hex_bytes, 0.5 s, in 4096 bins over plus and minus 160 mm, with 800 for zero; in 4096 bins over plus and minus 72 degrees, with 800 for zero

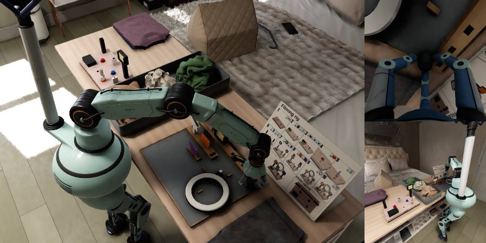R 284 1247 787, 0 100 1, 85 0 53, 41, tips 0 -29 147, 25 14 147, -25 14 147. Base. Camera 2098, 0 74 67, 100 1 0

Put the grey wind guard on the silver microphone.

800800800800800800D4280087C7FF7927C18018627CD7FF800800800
